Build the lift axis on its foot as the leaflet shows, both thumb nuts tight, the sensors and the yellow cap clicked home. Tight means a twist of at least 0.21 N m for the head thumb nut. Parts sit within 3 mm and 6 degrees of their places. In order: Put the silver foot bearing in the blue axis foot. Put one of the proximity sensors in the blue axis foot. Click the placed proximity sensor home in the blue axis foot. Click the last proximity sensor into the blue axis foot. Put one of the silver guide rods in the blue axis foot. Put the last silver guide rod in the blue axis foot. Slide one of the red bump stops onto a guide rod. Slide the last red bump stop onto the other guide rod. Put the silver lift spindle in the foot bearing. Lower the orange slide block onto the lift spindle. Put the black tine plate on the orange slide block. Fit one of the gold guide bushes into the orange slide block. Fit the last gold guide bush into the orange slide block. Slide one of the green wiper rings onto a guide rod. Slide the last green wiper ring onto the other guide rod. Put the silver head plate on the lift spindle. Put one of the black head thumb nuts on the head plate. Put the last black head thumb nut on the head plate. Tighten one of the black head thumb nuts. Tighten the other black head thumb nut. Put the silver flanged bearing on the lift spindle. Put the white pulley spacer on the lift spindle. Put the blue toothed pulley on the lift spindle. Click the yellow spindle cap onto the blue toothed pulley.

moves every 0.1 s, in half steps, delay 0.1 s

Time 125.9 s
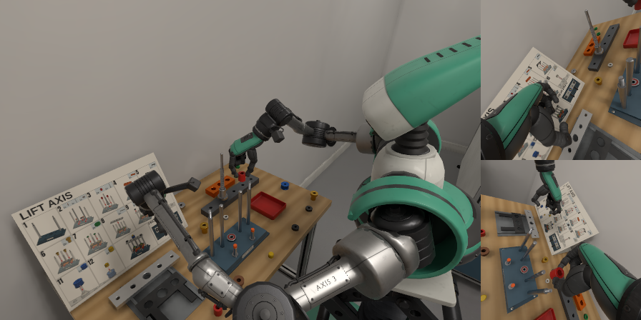C530 R503615425501600500400501493009t515531624i515564625m507545563r490542556l478542551e573609485 L448632390500600500530500405028t516482606i516424607m506456574r490459566l479461560e510605309

R501522491
R500518500
R501506502
hold
hold
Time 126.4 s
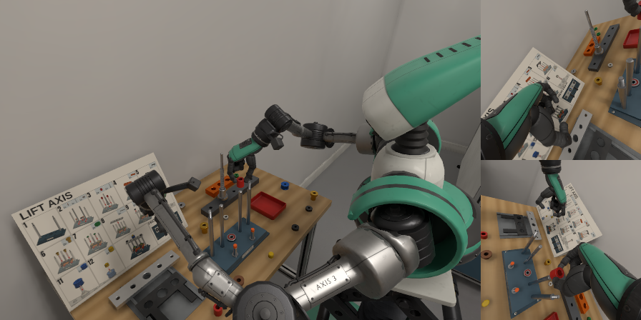C530 R502618422500600500400500493009t515531624i515564625m507545563r490542556l478542551e572610484 L448632390500600500530500405028t516482606i516424607m506456574r490459566l479461560e510605309

hold
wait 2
R500510500
R501522502
R501526502
R501522502
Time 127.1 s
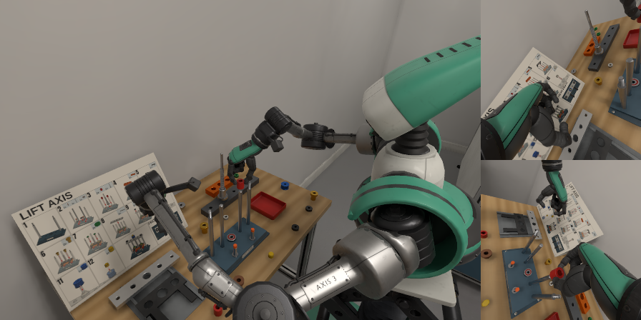C530 R502620422500600500400500493009t515531624i515564625m507545563r490542556l478542551e573612484 L448632390500600500530500405028t516482606i516424607m506456574r490459566l479461560e510605309

R500518500
R502514499
hold
hold
hold
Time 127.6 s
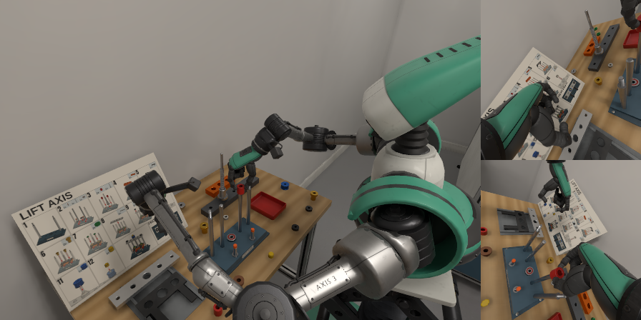C530 R502625422500600500400500493009t515531624i515564625m507545563r490542556l478542551e574614484 L448632390500600500530500405028t516482606i516424607m506456574r490459566l479461560e510605309

hold
R500504500503500501500
R499510498507496501500
R500512496521486504500
R503510492534476508500
R505510491543468510500
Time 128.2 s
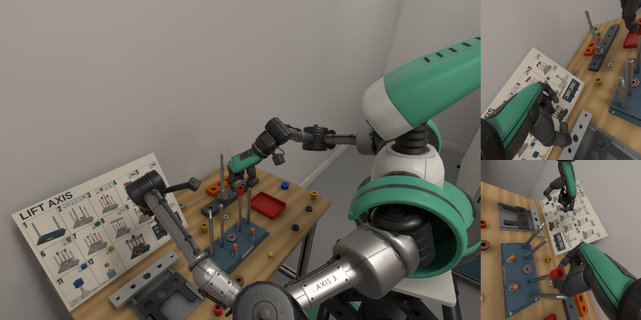C530 R502627422497599511401499487009t515531624i515564625m507545563r490542556l478542551e574613484 L448632390500600500530500405028t516482606i516424607m506456574r490459566l479461560e510605309

R505512491549464512500
R505514491550462516500
R508516492547462519500
R508516494544464523500
R508516494542464523500
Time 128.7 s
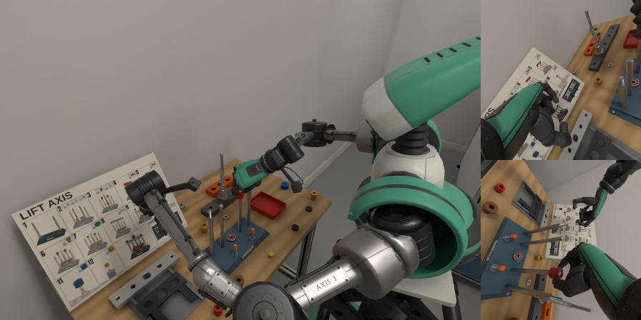C530 R502630421477586545410498457009t515531624i515564625m507545563r490542556l478542551e572608485 L448632390500600500530500405028t516482606i516424607m506456574r490459566l479461560e510605309

R507514497535470522500e511484515
R506512498527476517500
R504518498520484511500
R504532498515492509500
R502556499514498512500t501508498i502490497r500501500
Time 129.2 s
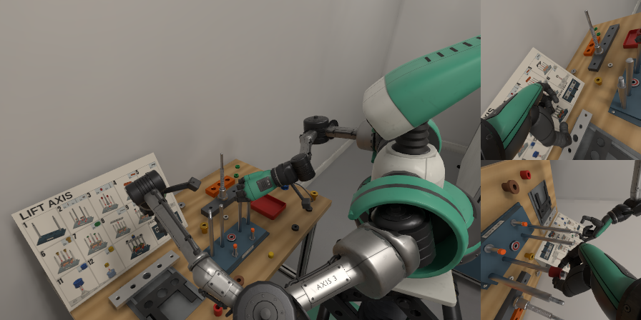C530 R503634421450563560424500435009t515531624i515564625m507545563r490542556l478542551e574605488 L448632390500600500530500405028t516482606i516424607m506456574r490459566l479461560e510604309

R502574499514500513500
R503574497510500509500
R503566497e502526490
R502564499501500502500e504522494
R502562499
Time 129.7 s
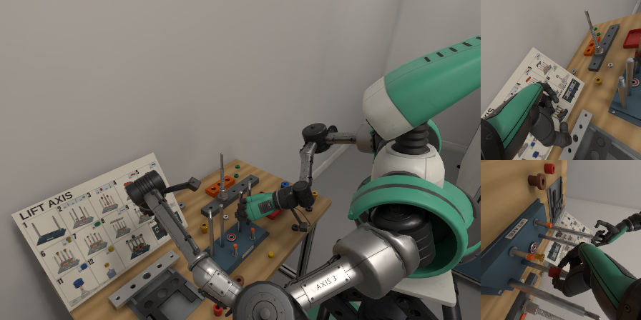C530 R503652421445554564424500435009t515530624i516564625m507545563r490543556l478542551e575613486 L448632390500600500530500405028t516482606i516424607m506456574r490459566l479461560e510604309

R502560499
R502558499
R501550497
R503538497
R503520497500498500500
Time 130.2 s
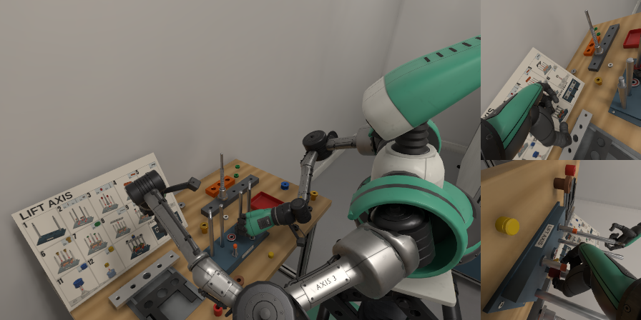C530 R503667421445553565424500435009t515530624i516564625m507545563r490543556l478542551e577620484 L448632390500600500530500405028t516482606i516424607m506456574r490459566l479461560e510605309

hold
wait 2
Lt500501501i499499502
Rt503510498 Lt502505508i499493510
Lt503514515i498482516
Lt498523515i499477513
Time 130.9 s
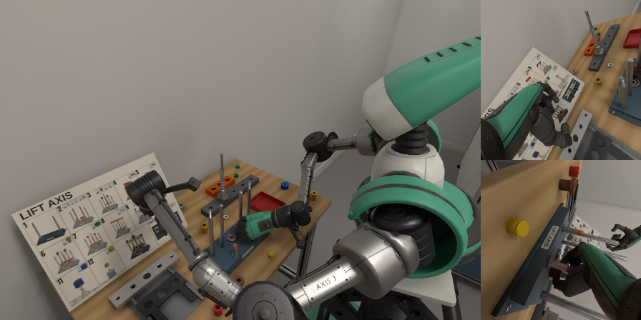C530 R503669421445553564424500435009t515530624i516564625m507545563r490543556l478542551e577621483 L448632390500600500530500405034t517486612i515418615m506456574r490459566l479461560e510605309

Lt499523508i501484506
Lt498514502i501493501
Li501496499
Lt499503499
hold
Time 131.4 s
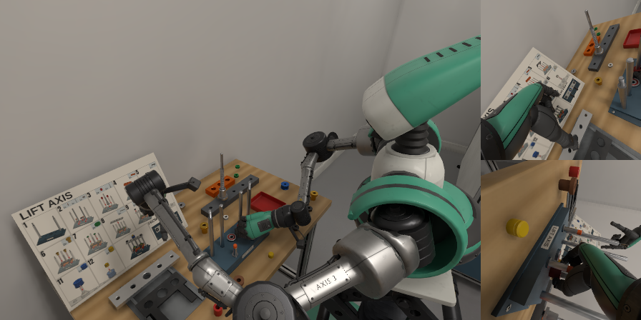C530 R503669421445553564424500435009t515530624i516564625m507545563r490543556l478542551e577621483 L448632390500600500530500405069t516511623i515397625m506456574r490459566l479461560e510605309

hold
Le500508504
Le501526513
Le502540521
L502502499e502546525
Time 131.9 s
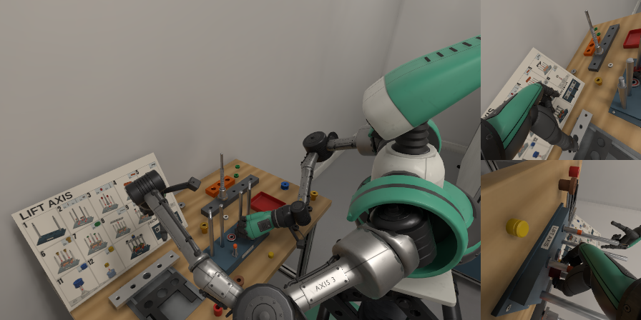C530 R503669421445553564424500435009t515530624i516564625m507545563r490543556l478542551e578621483 L448632390500600500530500405071t515513623i515398625m506456574r490459566l479461560e510607310

Le502546530
Re496494500 Le504546535
L502500499e504544542
L502502499499500498500e506544545
Le506542550
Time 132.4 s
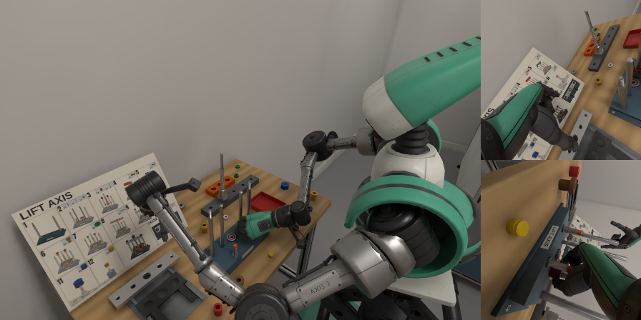C530 R503669421445553564424500435009t515530624i516564625m507545563r490543556l478542551e577621483 L448632390500600500530500405071t515513623i515398625m506456574r490459566l479461560e511619319

L500502500e506534545
L502500499e503518527
hold
hold
hold
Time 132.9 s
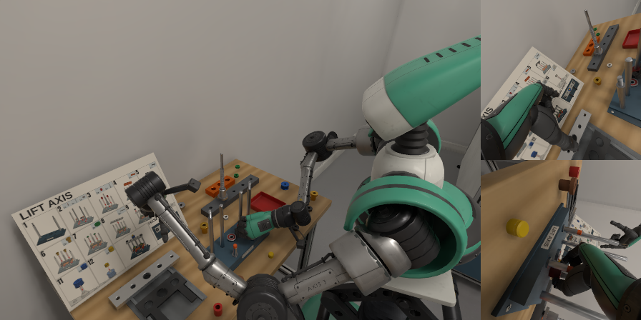C530 R503669421445553564424500435009t515530624i516564625m507545563r490543556l478542551e577621484 L448632390501600500530500405071t515513623i515398625m506456574r490459566l479461560e512626327

Rt503510497i500492498
hold
Lt500497501i500501500
Rt501504499i501496499 L508506492t500487502i500506501
R501496497t500499500i501500500 L521516483t500482501i500511500
R507490491t500499500i501501500 L540534466t500485501
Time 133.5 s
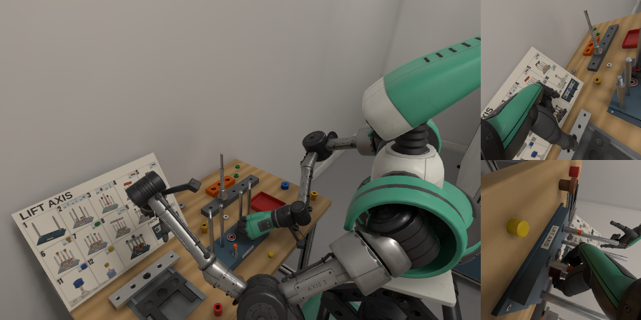C530 R503669421445553564424500435009t516530624i515564625m507545563r490543556l478542551e577621484 L449632390500600500530500405064t515508624i515403626m506456574r490459566l479461560e512627327

R514480481t500498500i500501500 L558552447t500488500i500504498
R521476474t500498500i500502500 L573566437500500500500t500488500i500506499
R523476473t500494500i500505500m500499505r500499504l500499501 L582570431500498500500t500488500i500511500
R522466480495506498500i500504500m500498507l501498505 L585572428500496500500t500496500i500513500e601544425
R517450489486512497500i499503500m500498508r500497504l500498504 L586572427499496498500t500498500i500505500e611540434
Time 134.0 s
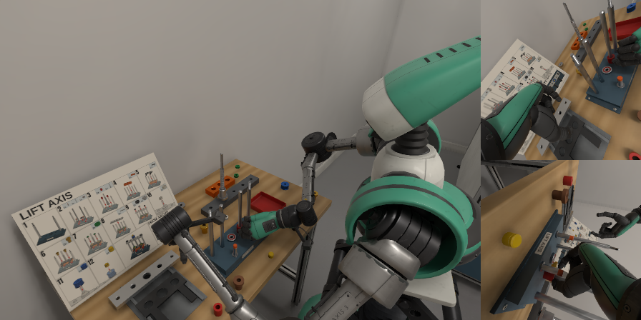C530 R507664416445553564424500435014t515526624i516567625m507545564r490542557l478542551e576621482 L465646376500600500531500405035t515485624i515416625m506456574r490459566l479461560e529638309

R518426497476522495500m500500506r500499505l501498504e494490500 L583570430499494498500t500498500i500504500e614530446
R521400504466530491500r500499505l501499504e494486500 L575564436499494498500e611524460
R527382513459534489500r500501503l501500504e494486500 L562552446497496499500t500499500i500503500
R529378522458536487500m500500502r500500502e494490500 L549540457497498499500t500492499i500510499m500500498r500500498l500499498
R527382539458538487500e497490503 L530532474499498498500t500497500i500504500m500500499r500501500l500500499
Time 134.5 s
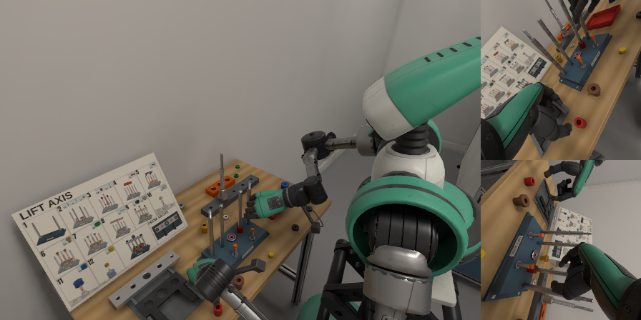C530 R514643416461572558412491453019t515523624i515571625m507543573r490540565l479539558e574619482 L485663358499600501535501406027t515482624i515424625m506456574r490459566l479461560e558646296

R524388557456538488500r500500501l500500501e506486515 L511528491t500501500i500498500m500500501l500500501
R516416580459538489500r500500501e525470544 L502522499m500500501r500500501l500500501
R510450600461536490500e552454571 Lm500500501
R501486615460536488500e581462583
R493518618459536489500e595494571
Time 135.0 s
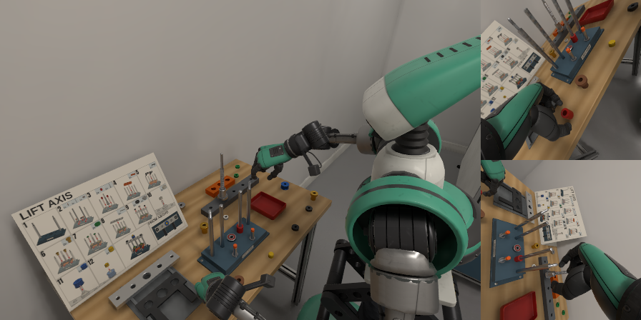C530 R520620432485593534401489489019t515523624i515571625m507543574r490540566l479539560e580613491 L489670355500600500536500407026t515481624i515425625m506456574r490460566l479461559e565647295

R490540606461532490500
R489546587468528492500
R490536563476522495500
R492526542485514495500
R497514523492508497500
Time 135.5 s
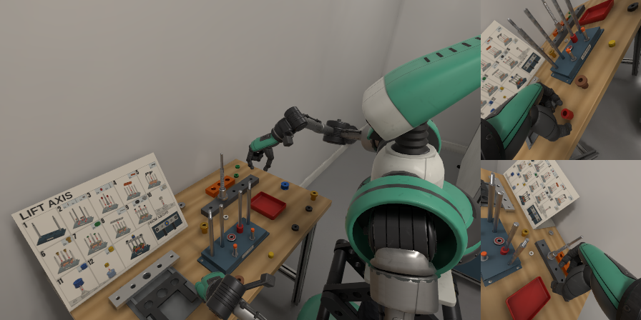C530 R518628456499600504402498518019t515523624i515571625m507543574r490540566l479539560e601615502 L489670355500600500536500407026t515482624i515425625m506456574r490460566l479461559e565648295

R499506509
hold
hold
L500502500t500499500
L493510505t500493500i500505500
L489520509498500501500t500488500i500511500
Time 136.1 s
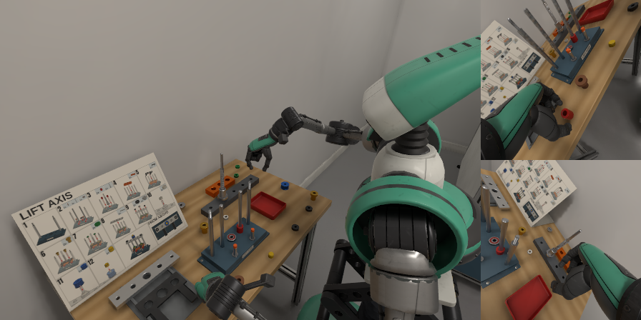C530 R518630459500600500402500522019t515523624i515571625m507543574r490540566l479539560e603616503 L489670355500600500536500407026t515482624i515425625m506456574r490460566l479461559e565647295

L492526506t500488500i500511500
L498528501t500490500i500511500
L500516500t500498499i500503499m500500499
Lt500495498i501506498m500500497r500500498l500500498
Lt501491497i502510497r500500497l501500497
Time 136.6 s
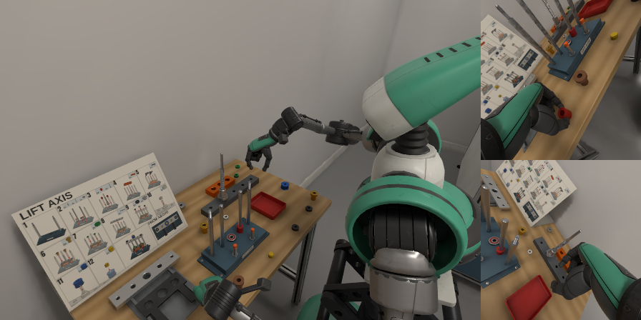C530 R518630459500600500402500522019t515523624i515571625m507543574r490540566l479539560e603616503 L487675356500600500536500407010t515470625i515435626m506456574r490460566l479461559e565648296

L500502500t501490497i501509497m500500497r500500497
Lt501489497i501510497m500500497r500500497l501499497
Lm500500497r500500497
Lm500500497r500500497l500500498
Lm500500497r500500497l500500498
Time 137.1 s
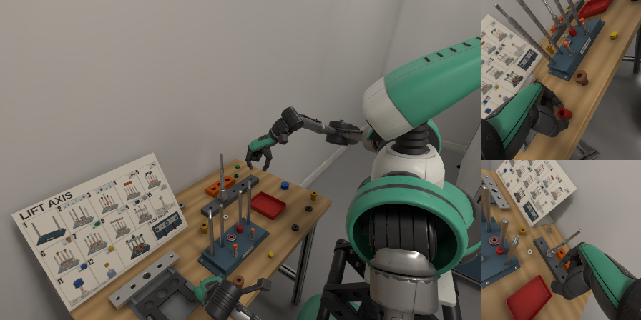C530 R518630459500600500402500522019t515523624i515571625m507543574r490540566l479539560e603616503 L487675356500600500536500407009t515470624i515436625m507456569r490460561l479460555e565648296

hold
Lm500500497r500499497l500499498
L500498500
L500482500m500500497l500499498
L501464502m500499498r499499499
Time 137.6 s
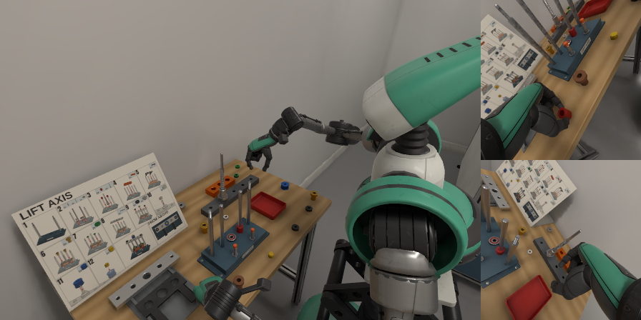C530 R518630459500600500402500522019t515523624i515571625m507543574r490540566l479539560e603616503 L487675356500600500536500407009t515470624i515436625m507456565r491459557l479459552e565648296

L500456506
L502454514
L506442534r500498499
L511426556502498499500
L514408570
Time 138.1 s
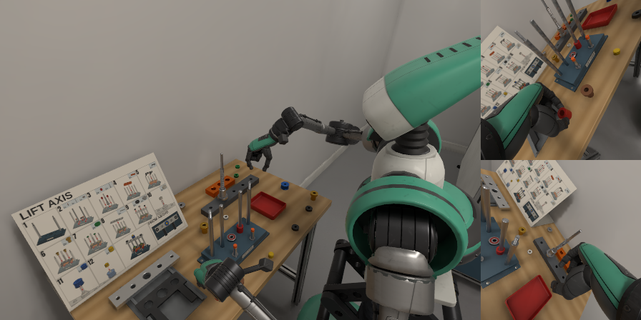C530 R518630459500600501402500522019t515523624i515571625m507543574r490540566l479539560e603616503 L488662362500600499536500407009t515470624i515436625m507455563r490457556l478459551e559647295

L518396579500498500500e416484527
L514392585500498500500e400478540
L507396588502496499500e391470555
L497402595e390464573
L489406598e394448577
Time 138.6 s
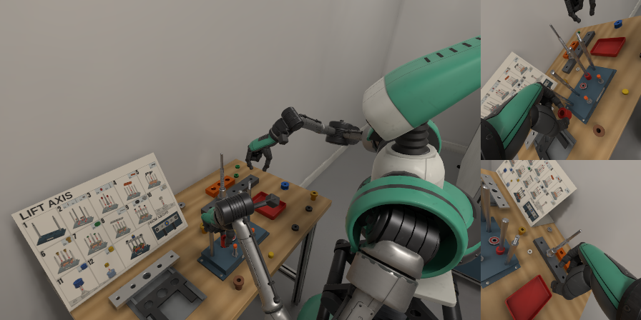C530 R518630459500600501402500522019t515523624i515571625m507543574r490540566l479539560e603616503 L492635384500600499539499408009t515470624i515436625m507455563r490457556l478459551e536641304

L488414594e407438574
L488426585e428438565
L489446566e450448547
L491466545e470466532
L495496524
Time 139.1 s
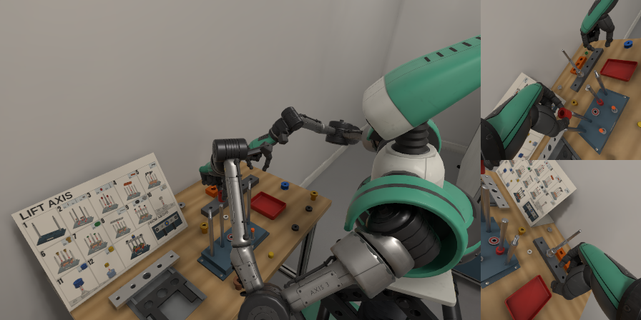C530 R518630459500600500402500522019t515523624i515571625m507543574r490540566l479539560e603616503 L489617405500600499539499408009t515470624i515436625m507455563r490457556l478459551e513626323

L499516507
L500518500
hold
L500500500500498500500
hold
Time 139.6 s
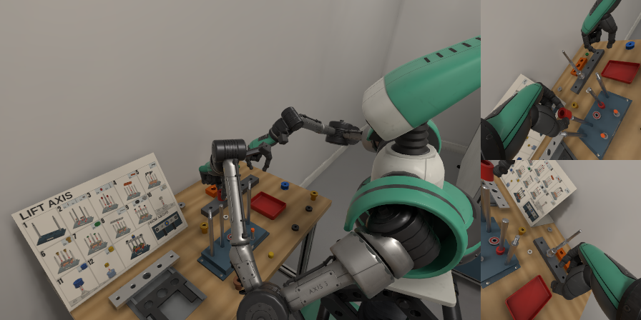C530 R518630459500600500402500522019t515523624i515571625m507543574r490540566l479539560e603616503 L488619407500600500539500408009t515470624i515436625m507455563r490457556l478459551e513626324

hold
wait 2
L499512498
L498524496502500499500
L498528496
L499524498
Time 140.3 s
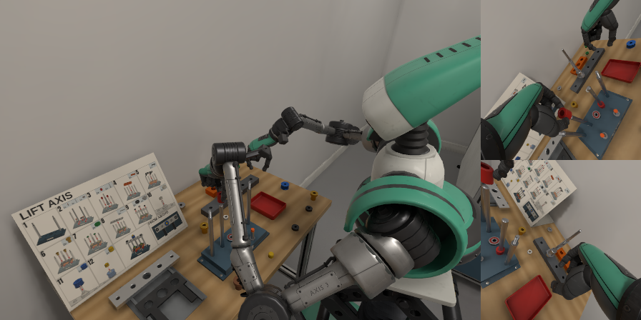C530 R518630459500600500402500522019t515523624i515571625m507543574r490540566l479539560e603616503 L488621407500600500540500408009t515470624i515436625m507455563r490457556l478459551e514627322

L500518500
L500514500
hold
hold
hold
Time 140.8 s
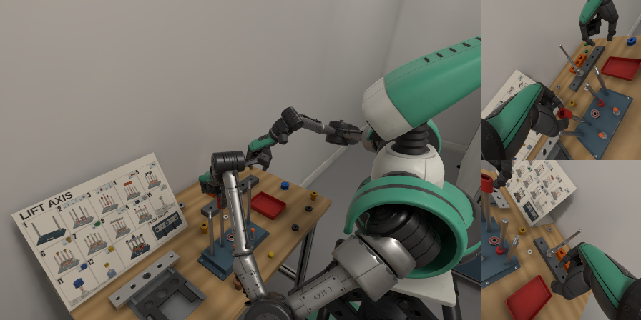C530 R518630459500600500402500522019t515523624i515571625m507543574r490540566l479539560e603616503 L488626406501600500540500408009t515470624i515436625m507455563r490457556l478459551e516629320

L500506500499504503500
L503510501497508508500
L504510500496516517500
L504508500496526528500
L506510500494536537500
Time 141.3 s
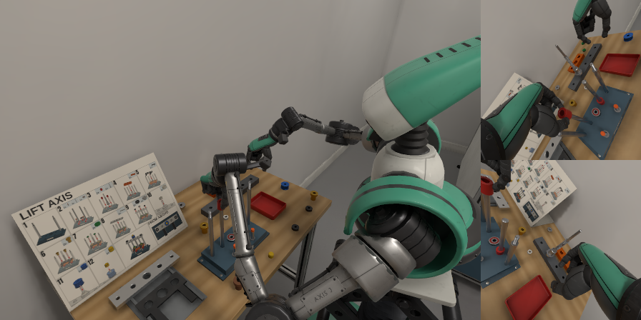C530 R518630459500600500402500522019t515523624i515571625m507543574r490540566l479539560e603616503 L488628406494600499534501406009t515470624i515436625m507455563r490457556l478459551e516629319

L509510501492542542500
L508512499493544544500
L507512497495544545500
L507514495502544545500
L507512495508544544500
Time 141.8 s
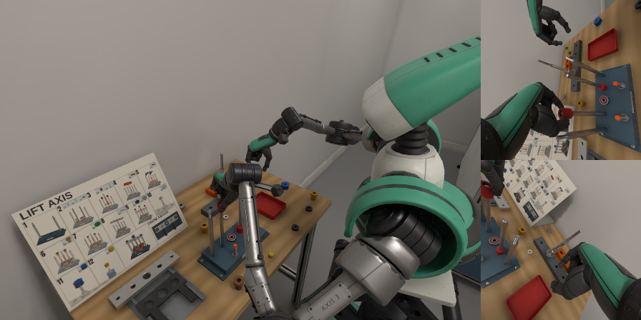C530 R518630459500600500402500522019t515523624i515571625m507543574r490540566l479539560e603616503 L489630406457590503495501400009t515470624i515436625m507455563r490457556l478459551e519629311

L504512494511544541500
L504512494512542538500
L502512495510534533500
L500512496506524526500
L499520498506514519500
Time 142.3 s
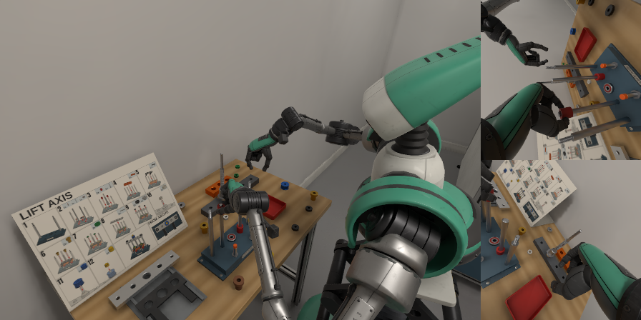C530 R518630459500600500402500522019t515523624i515571625m507543574r490540566l479539560e603616503 L489633406434568532458501409009t515470624i515436625m507455563r490457556l478459551e530626294

L499534498506508515500
L501558497506504515500
L501576497509500516500
L502576499507500512500
L502566499502500506500
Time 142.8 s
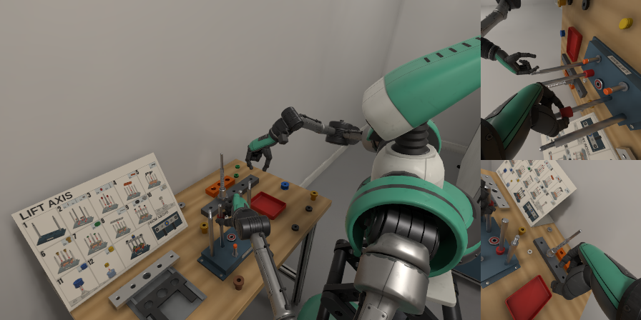C530 R518630459500600500402500522019t515523624i515571625m507543574r490540566l479539560e603616503 L489644406427555541451500413008t515468624i515437625m507455563r490457556l478459551e538626288

L500560500
L500562500
L500560500
L500558500
L500550500
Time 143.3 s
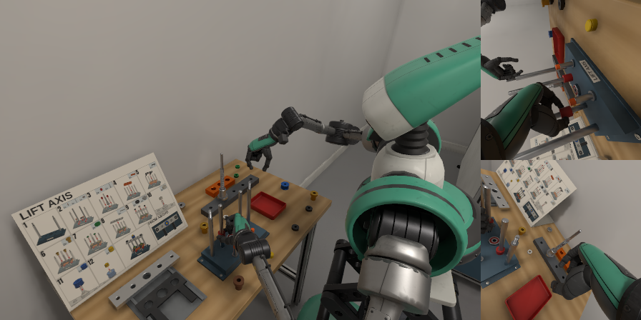C530 R518630459500600500402500522019t515523624i515571625m507543574r490540566l479539560e603616503 L490661406426553542451500413008t515469624i515436625m507455563r490457556l478459551e542631288

L500536500e509514507
L500520500
hold
hold
hold
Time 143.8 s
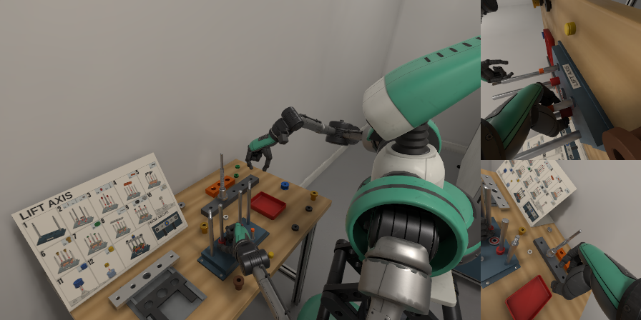C530 R518630459500600500402500522019t515523624i515571625m507543574r490540566l479539560e603616503 L490669406426552542451500413009t515469624i515436625m507455563r490457556l478459551e544634289

Ri500501500
Rt500495501i500506502
Rt499484502i499518502
Rt500473501i500527500
Rt500472498i500527497
Rt500480497
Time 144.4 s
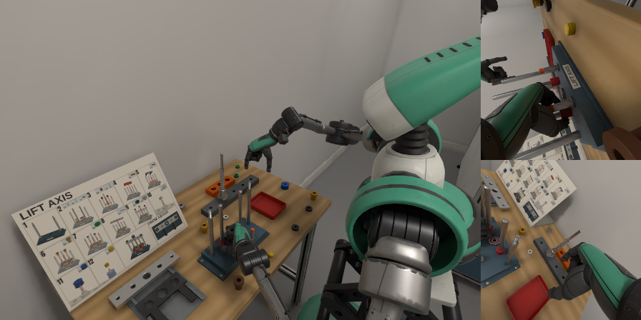C530 R518630459500600500402500522052t515502626i514595627m507543574r490540566l479539560e603616503 L490669406426553542451500413009t515469624i515436625m507455563r490457556l478459551e544634289

Ri501507498
hold
hold
hold
R488490503498498501500t500508501i499497501 L498500501t500493498i501507498
R473478507498496501500t500514502i499491502 L500496500t500498500i500502500
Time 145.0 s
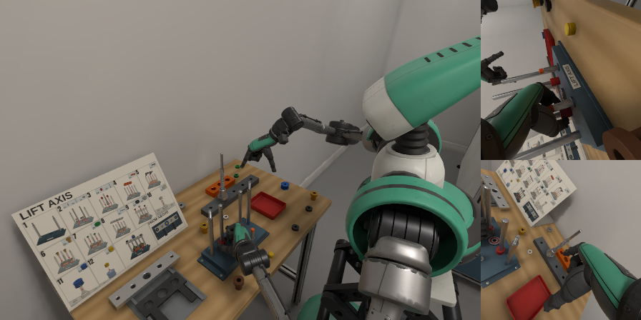C530 R518630459500600500402500522072t515488623i515606624m507543574r490540566l479539560e603616503 L490669406426553542451500413009t515469624i515436625m507455563r490457556l478459551e544634289

R453462511500492500500t500514500i500488502 L512488493498500501500t500501500i500499500
R435450515500488500500t500512494i500488500 L524480485497498499500t500501500i500499500
R417446520500486500500t500511488i500490494 L530476483t500502500i500498500
R409452525501484502500t501511484i500490488 L527470487500496496500t500506500i500495500m500500502r500501502l500501501
R411468525501486502500t501509488i501489483 L516450496500488485500m500501506r500504503l501503503
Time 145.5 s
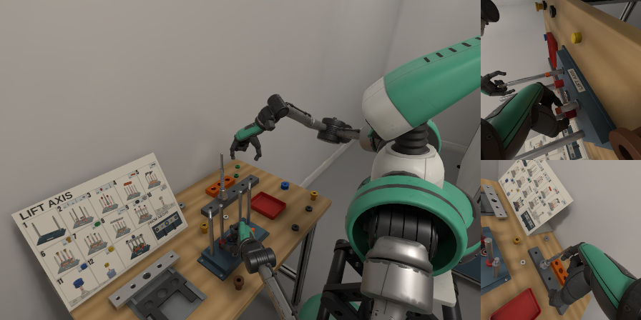C530 R503620463501600500401501513042t515508619i515588624m507543574r490540566l479539560e592611499 L494665404426554541452500413011t515471624i515434625m507455563r490457556l478459551e547632286

R421482523501488502500t501512493i501490488 L505422507497480473500t500504500r500501505l500502505
R440494517501492502500t501510497i501490494 L499390513497474462500m500500506r500501503
R458502513499494503500t501505499i502490499 L495368515498468453500t500501500m500500506r500500502l500500502e429528573
R479512507i501495500 L491360515497466451500m500501504r500499504l501500502e404516597
R493518503t500499500i501496500 L487362514497466451500m499500502r500499504e390492609
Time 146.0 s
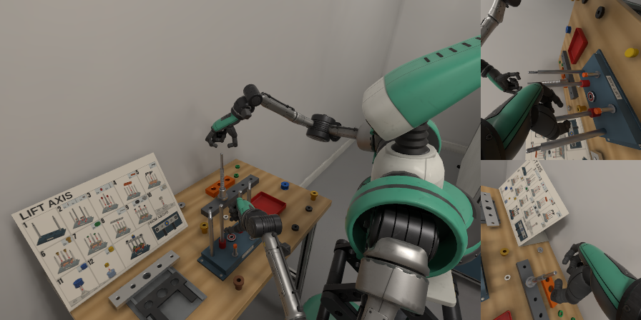C530 R485615468501600499400501503018t517524606i517571608m507543574r490540566l479539560e580606493 L495643404437573526471508405019t515476624i515430625m507456571r490459561l478461556e540636295

R501516502i500498500 L477366512495466452500m499500501l501500502e386462615
Rt500503500 L466368512494466450500r500500502l500500502e392440615
Rt501504500 L451390508496468454500m500500501r500501501e417432598
Rt500501499i500498499 L437422505496472460500
Rt500502499i501496498m500500498r500500498l500500498 L419474499497472462500r500501501l500500501
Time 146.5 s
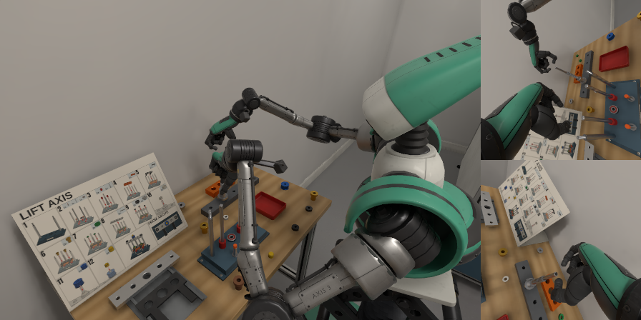C530 R484618468500600499400500503015t517525606i517567608m507543574r490540566l479539560e580607493 L488610407470595506506508401019t515477624i515430625m506457574r490459565l479461559e513626324

Rt500499500i500499500m499500500r501500500l501500500 L404522493497472462500
Rt500502500i500499500m500500499r500500499l501500500 L398562491498478470500
Rt500501501i499502501m500500501r500500501l500500501 L404586488499484481500
L419592488499490492500
L437582490
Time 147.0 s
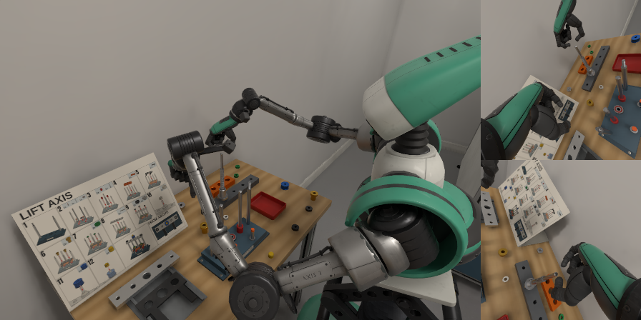C530 R484618468500600499400500503012t517527606i518565607m506543574r490540565l479539559e580607493 L465617405500600500529500404019t515477624i515430625m506457574r490460566l478461560e509621331

Ri500501500 L456562493
L472542495
L485522495
hold
hold
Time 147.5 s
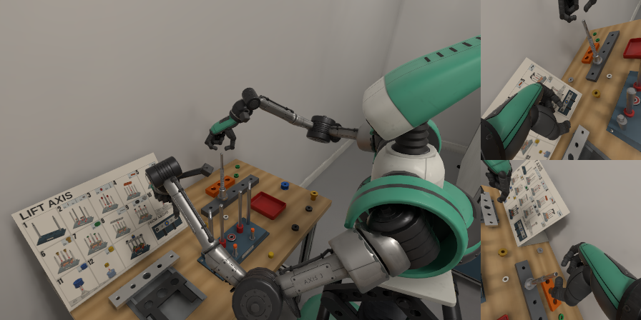C530 R484618468500600499400500503012t517527607i517567608m506543574r490540566l478539560e580607493 L454631404500600499530499405019t515477624i515430625m506457574r490460566l478461560e511624330

hold
R498514501502500499500 L500500500500500500500
R496528502
R498534501
R501530502
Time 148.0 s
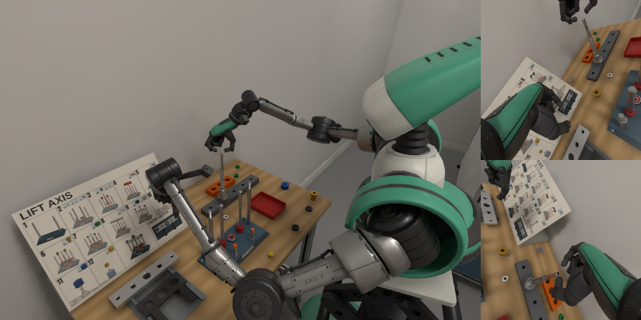C530 R483621468500600500400500503012t517527607i517567608m506543574r490540566l478539560e581608493 L454632404500600499531499405019t515477624i515430625m506457574r490460566l478461560e511624330

R502518499
hold
hold
hold
R501500502t500505500i500495500
hold
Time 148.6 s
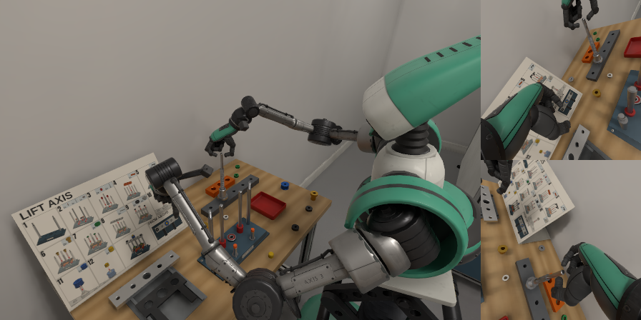C530 R483625468500600500400500503012t517527607i517567608m506543574r490540566l478539560e582610493 L454632404500600499531500405019t515477624i515430625m506457574r490460566l478461560e511624330

Ri500495500
Ri500495500
Rt500501500i500495500
Rt500502500i500495500
Rt501503500i501495500
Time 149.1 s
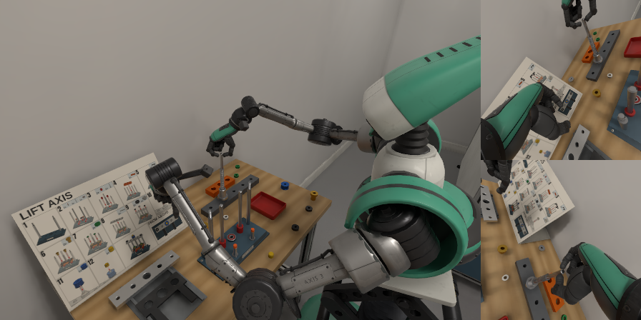C530 R483625469500600500400500503004t517533607i518559608m506543574r490540566l478539560e582610493 L454632404500600499531499405019t515477624i515430625m506457574r490460566l478461560e511624330

Rt501504500i501495500
Rt500499499i500499499
Rt501504496i501495496m500500498r500500499l501500499
Rt501510494i502491494m500500497r500500497l501500497
Rt501514493i502488493m500500497
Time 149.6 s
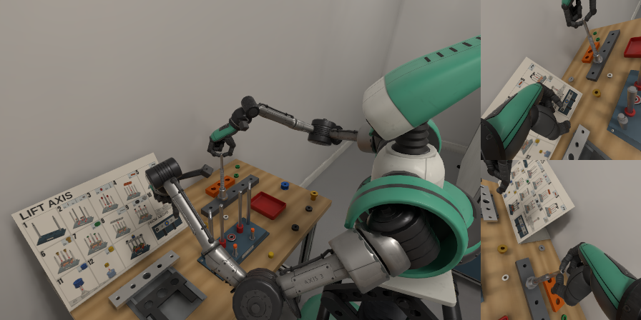C530 R483625469500600500400500503000t518534606i519555607m506543573r490540565l479539559e582610493 L454632404500600499531499405019t515477624i515430625m506457574r490460566l478461560e511624330

Rm500500497r500500497l501500497
Rt501514493i501487492m500500497r500500497l501500497
Rm500500497
Rm500500497r500500497l500500498
Rm500500497l500500498
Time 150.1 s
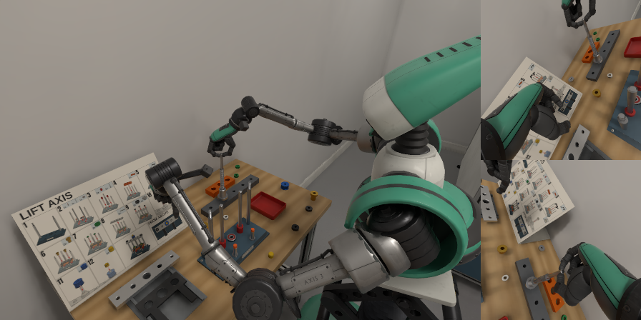C530 R483625469500600500400500503000t516535606i519555608m506543568r490540561l480539555e582610493 L454632404500600499531499405019t515477624i515430625m506457574r490460566l478461560e511624330

Rt503514493m500500497r500501497
hold
R500492500m500501498l500501499
R500480500m500501498r499501498l500501499e494482502
R499462498
